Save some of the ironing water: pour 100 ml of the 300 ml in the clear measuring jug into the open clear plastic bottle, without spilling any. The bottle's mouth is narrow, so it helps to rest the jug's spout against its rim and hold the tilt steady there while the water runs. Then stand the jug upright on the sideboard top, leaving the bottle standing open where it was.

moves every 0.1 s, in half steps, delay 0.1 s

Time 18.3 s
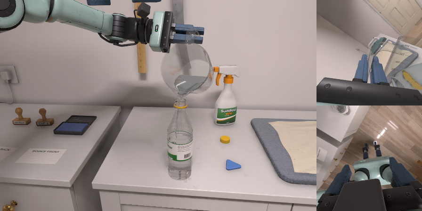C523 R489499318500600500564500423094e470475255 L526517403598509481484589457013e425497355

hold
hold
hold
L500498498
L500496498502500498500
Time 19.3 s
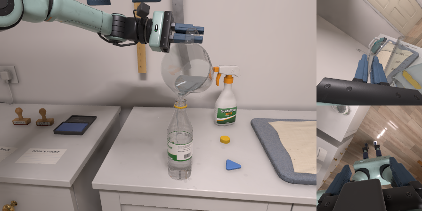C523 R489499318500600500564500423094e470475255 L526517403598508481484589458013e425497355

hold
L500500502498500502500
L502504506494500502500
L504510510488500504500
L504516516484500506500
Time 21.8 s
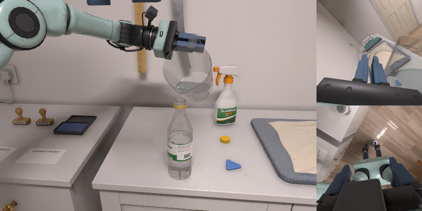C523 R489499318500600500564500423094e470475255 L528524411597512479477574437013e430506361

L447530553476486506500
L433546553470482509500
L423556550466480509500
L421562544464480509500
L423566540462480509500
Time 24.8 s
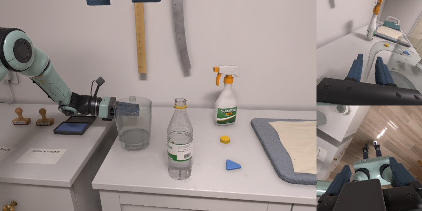C523 R488499318500600500564500423094e471475255 L477583434597518514515494401031e413519374

L468492495
L436482491
L412474488500500500509
L396460486
L396452484500502500519
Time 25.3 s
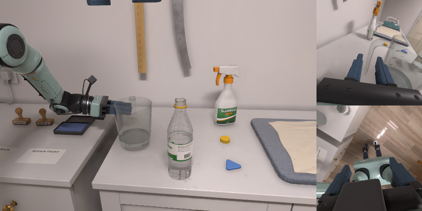C523 R489499318500600500564500423094e471475255 L466580433597518514515494401040e407514373

L416454488
L442464491
L470478495500500500500
hold
hold
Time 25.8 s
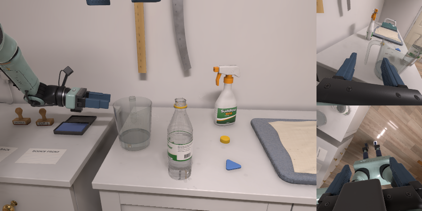C523 R488499318500600500564500423094e470475255 L452572431597518513515494401059e401508370

L498500500
hold
hold
hold
hold
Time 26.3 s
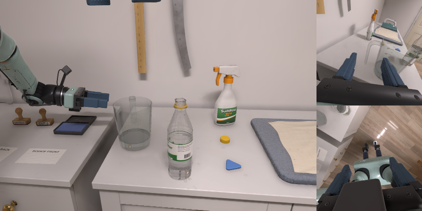C523 R488499318500600500564500423094e470475255 L451572431597518514515494401059e401508370

hold
hold
hold
hold
hold
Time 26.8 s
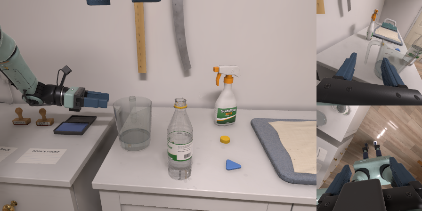C523 R488499318500600500564500423094e470475255 L451572431597518514515494401059e401508370

hold
hold
hold
hold
hold
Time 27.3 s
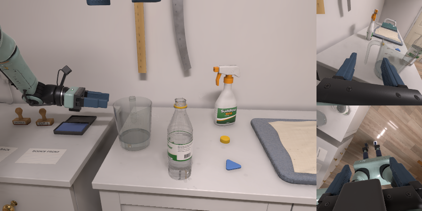C523 R488499318500600500564500423094e470475255 L452572431597518514515494401059e401508370

done
